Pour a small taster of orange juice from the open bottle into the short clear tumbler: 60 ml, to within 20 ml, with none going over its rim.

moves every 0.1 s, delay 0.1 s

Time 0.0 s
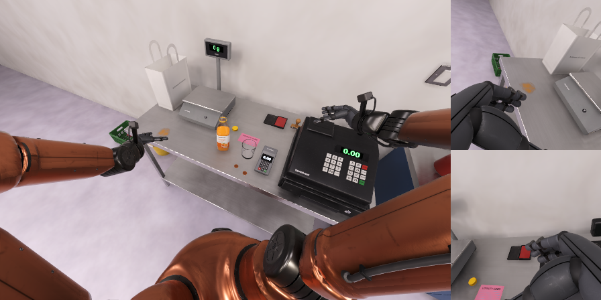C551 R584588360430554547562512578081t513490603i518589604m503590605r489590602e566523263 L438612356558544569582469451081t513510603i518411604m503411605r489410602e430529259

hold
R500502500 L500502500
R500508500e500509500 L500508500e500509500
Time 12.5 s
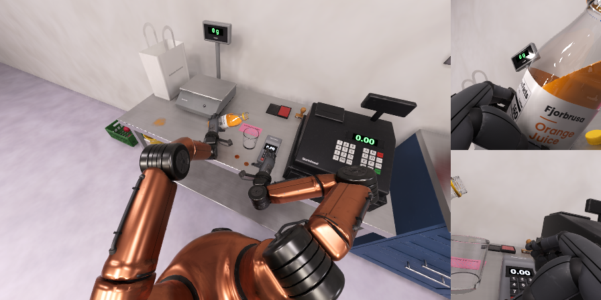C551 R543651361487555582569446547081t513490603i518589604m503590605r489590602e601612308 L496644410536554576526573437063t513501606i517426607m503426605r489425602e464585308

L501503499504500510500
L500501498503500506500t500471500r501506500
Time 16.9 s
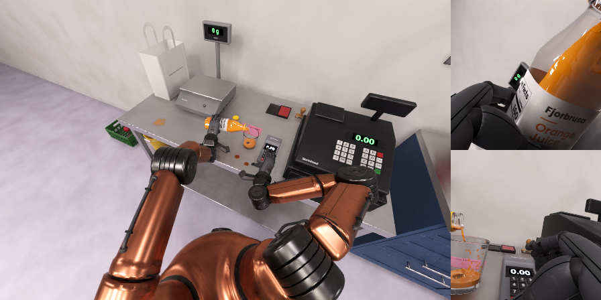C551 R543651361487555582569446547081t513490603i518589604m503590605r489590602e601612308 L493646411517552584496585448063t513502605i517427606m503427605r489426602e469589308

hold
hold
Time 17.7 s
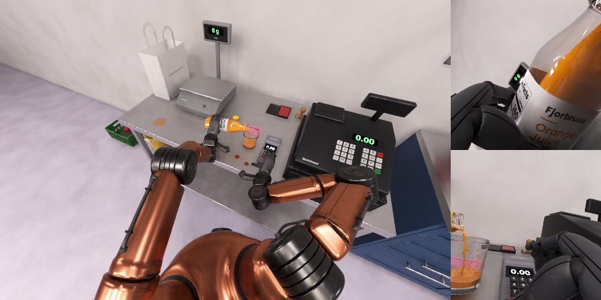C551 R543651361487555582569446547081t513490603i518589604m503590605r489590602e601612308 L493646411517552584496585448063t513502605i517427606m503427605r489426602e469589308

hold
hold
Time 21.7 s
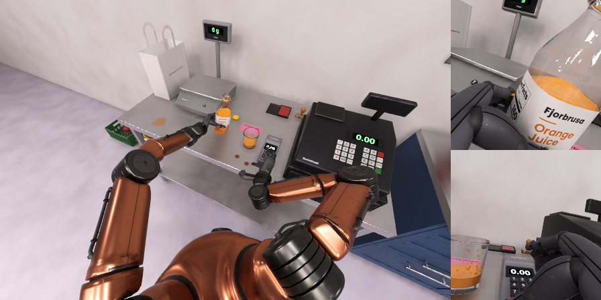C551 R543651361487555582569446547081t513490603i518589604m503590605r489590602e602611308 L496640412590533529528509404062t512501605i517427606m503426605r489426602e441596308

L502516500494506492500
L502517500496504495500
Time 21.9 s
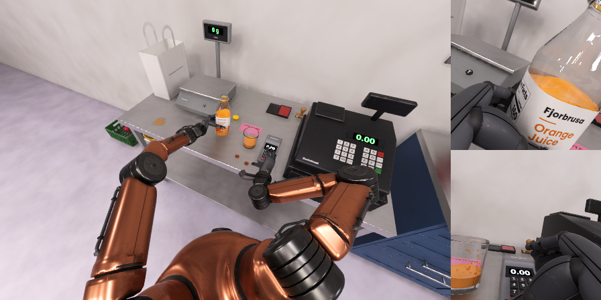C551 R543651361487555582569446547081t513490603i518589604m503590605r489590602e601611308 L497644412593528523523503403062t512501605i517427606m503426605r489426602e444599309

L500514500
L500511499
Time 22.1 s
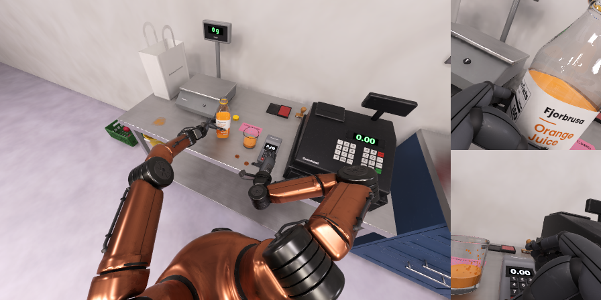C551 R543651361487555582569446547081t513490603i518589604m503590605r489590602e602611307 L497648412594526520520500402062t512501605i517427606m503426605r489425602e448605309

L500509499
L500504500
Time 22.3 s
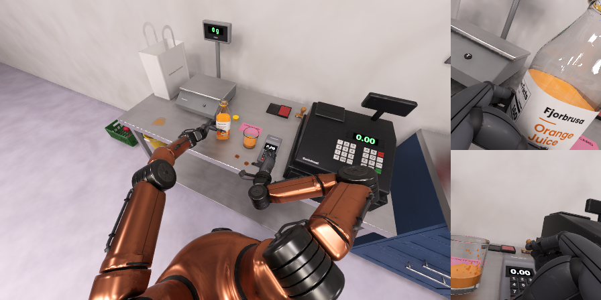C551 R543651361487555582569446547081t513490603i518589604m503590605r489590602e602611308 L497650412595526520520500402062t512501605i517427606m503426605r489425602e449608309

L500500499
hold
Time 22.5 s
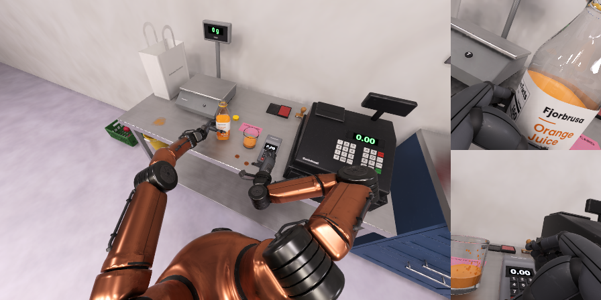C551 R543651361487555582569446547081t513490603i518589604m503590605r489590602e602611308 L497651412595526520521500402062t512501605i517427606m503426605r489425602e450610309

hold
L500501500t502467498r501505500
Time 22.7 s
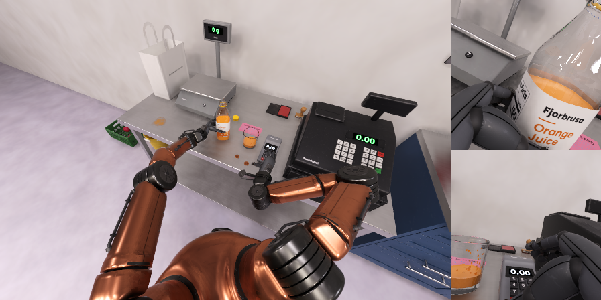C551 R543651361487555582569446547081t513490603i518589604m503590605r489590602e602611308 L497651412595526520521500402062t512501605i517427606m503426605r489425602e449609309

Lt501478500i500506500m501505500r500499500
Lt500498500i500491499m500491500r500490500
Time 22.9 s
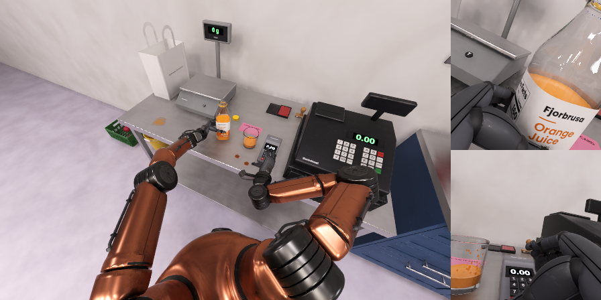C551 R543651361487555582569446547081t513490603i518589604m503590605r489590602e602611308 L497651412595526520521500402062t513501605i517427606m503426605r489425602e450610309

Lt500512496i500482496m500486499r500485499
Lt500515495i500481495m500484498r500486498
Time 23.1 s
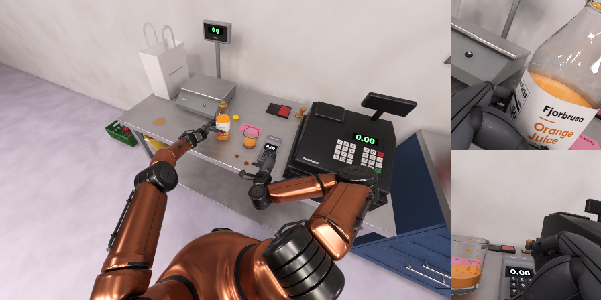C551 R543651361487555582569446547081t513490603i518589604m503590605r489590602e601611308 L497651412595526520521500402067t513501605i517422606m503422605r489420602e450610309

Lt500516495i500486496m500486498r500489498
Lt500507497i500495498m500492498
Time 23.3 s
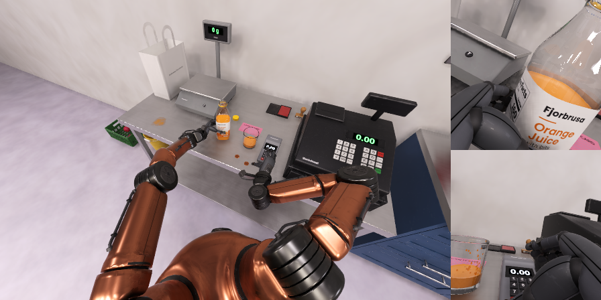C551 R543651361487555582569446547081t513490603i518589604m503590605r489590602e602611308 L497651412594526520521500402081t513511602i517409602m503412604r489411601e450610309

Lt500501499
L499499499t500502498i500496497m500494496r500493496
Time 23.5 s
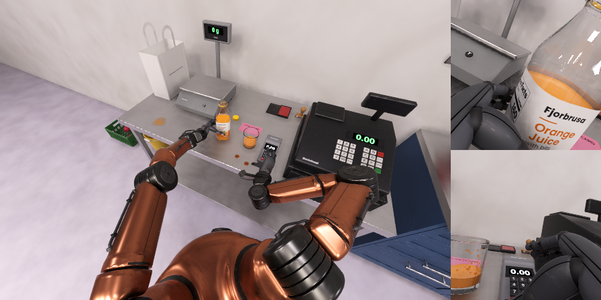C551 R543651361487555582569446547081t513490603i518589604m503590605r489590602e602611308 L497651412594526520521500402081t513516601i517406601m503406603r489407600e450610309

L494498498t498509495i500491494m500490494r501493495
L486497497m500491494r501493495
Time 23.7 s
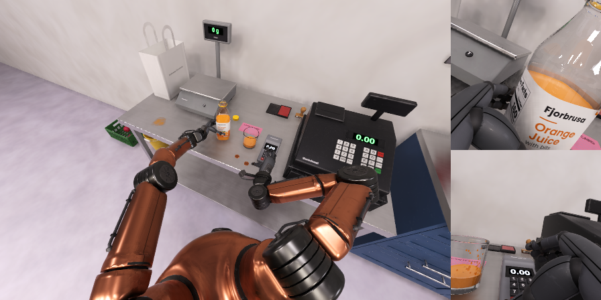C551 R543651361487555582569446547081t513490603i518589604m503590605r489590602e601611308 L497651412594526520521500402081t513516600i517404600m503404601r489404599e450609309

L478496495t498506496r500494496
L472493494t500502498
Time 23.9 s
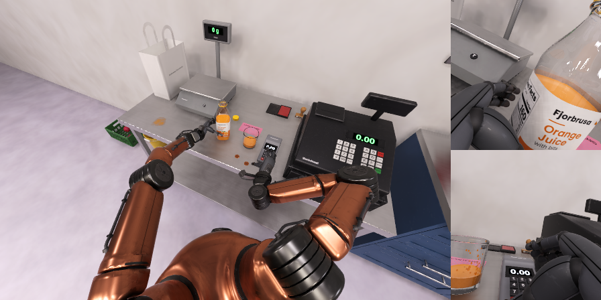C551 R543651361487555582569446547081t513490603i518589604m503590605r489590602e601611308 L493651411594526520521500402081t511523596i517398596m503397597r490399596e447608309

L469489493t501501499
L468484493r500499499
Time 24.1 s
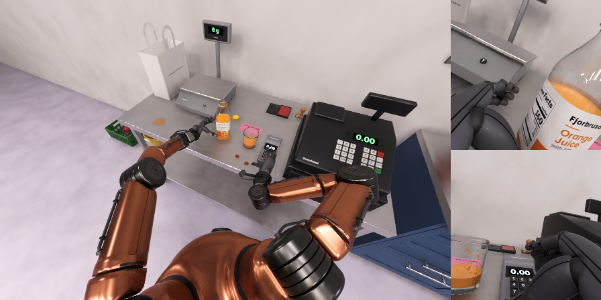C551 R543651361487555582569446547081t513490603i518589604m503590605r489590602e602611308 L487649410594526520521500402081t511524595i517397595m503396596r489397594e442605308

L469481493
L472480494
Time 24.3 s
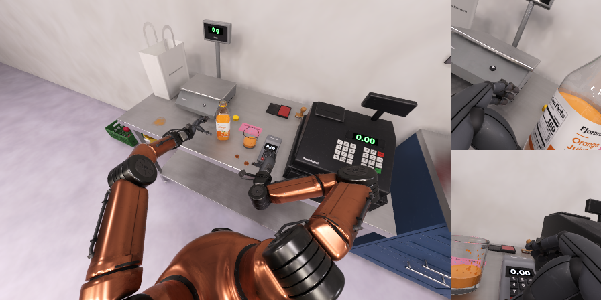C551 R543651361487555582569446547081t513490603i518589604m503590605r489590602e602611308 L480645408595526520521500402081t512524595i517397595m503396596r489396594e437600307

L479484495
L487489497
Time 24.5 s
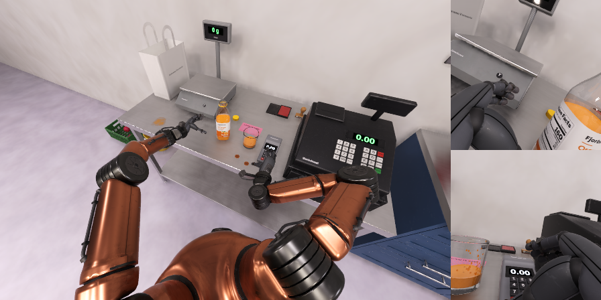C551 R543651361487555582569446547081t513490603i518589604m503590605r489590602e602611308 L474641407594526520521500402081t512525595i517397595m503396596r490396593e433596306

L493494499
L498498499
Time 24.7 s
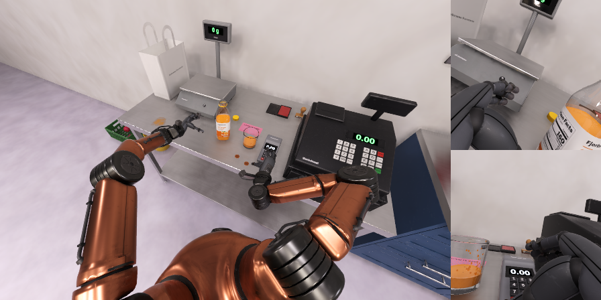C551 R543651361487555582569446547081t513490603i518589604m503590605r489590602e602611308 L472639407594526520521500402081t512525595i517397595m503396596r490396593e431593305

hold
hold
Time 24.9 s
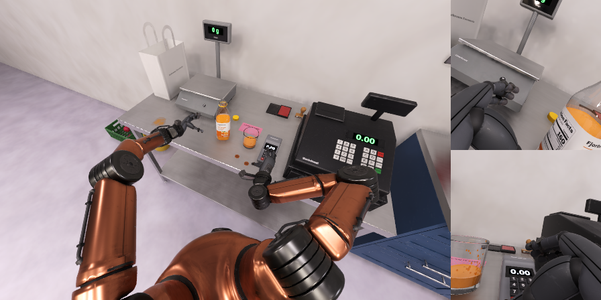C551 R543651361487555582569446547081t513490603i518589604m503590605r489590602e602611308 L471639406595526520521500402081t512525595i517397595m503396596r490396593e431593305

hold
hold
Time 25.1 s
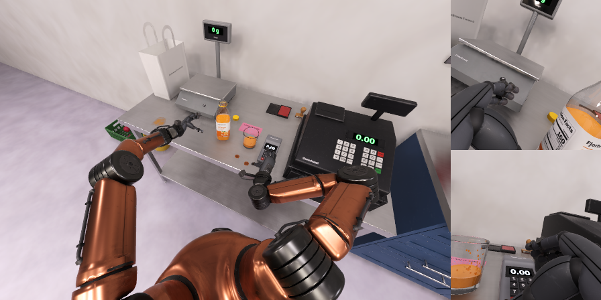C551 R543651361487555582569446547081t513490603i518589604m503590605r489590602e602611308 L471639406595526520521500402081t512525595i517397595m503396596r490396593e431593305

hold
hold
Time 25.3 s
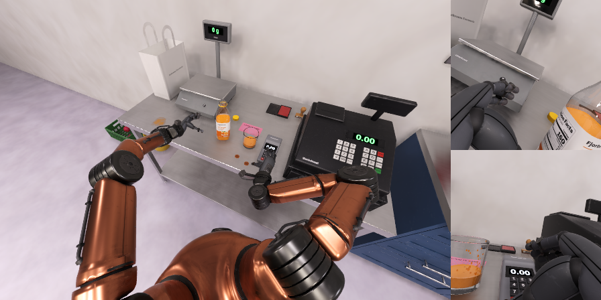C551 R543651361487555582569446547081t513490603i518589604m503590605r489590602e602611308 L471639406595526520521500402081t512525595i517397595m503396596r490396593e431593305

hold
hold
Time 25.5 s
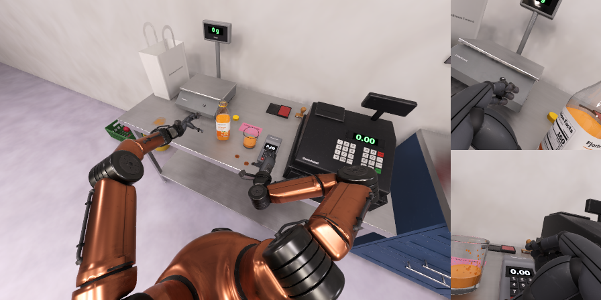C551 R543651361487555582569446547081t513490603i518589604m503590605r489590602e602611308 L471639406595526520521500402081t512525595i517397595m503396596r490396593e431593305

hold
hold
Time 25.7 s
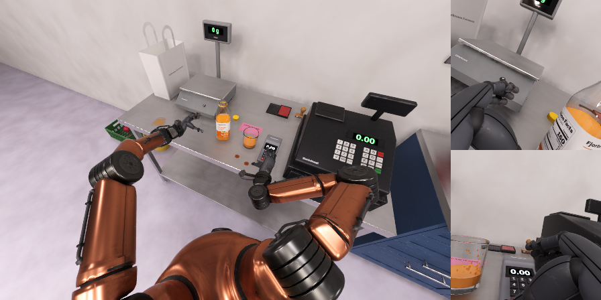C551 R543651361487555582569446547081t513490603i518589604m503590605r489590602e602611308 L471639406595526520521500402081t512525595i517397595m503396596r490396593e431593305

hold
hold
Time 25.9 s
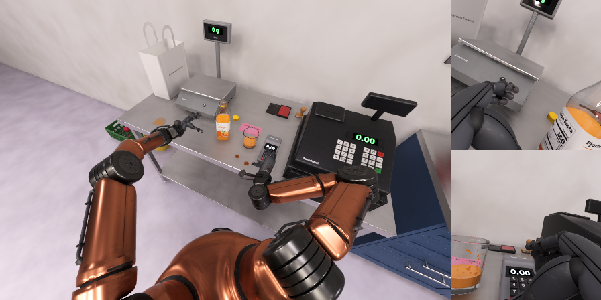C551 R543651361487555582569446547081t513490603i518589604m503590605r489590602e602611308 L471639406595526520521500402081t512525595i517397595m503396596r490396593e431593305

hold
hold
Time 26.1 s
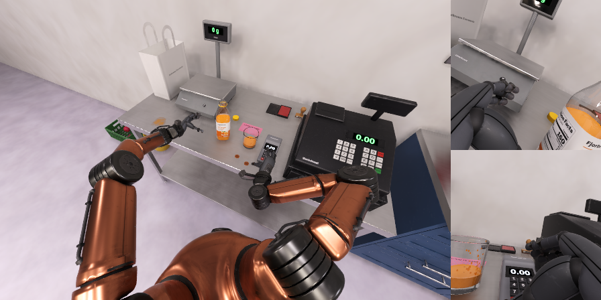C551 R543651361487555582569446547081t513490603i518589604m503590605r489590602e602611308 L471639406595526520521500402081t512525595i517397595m503396596r490396593e431593305

done
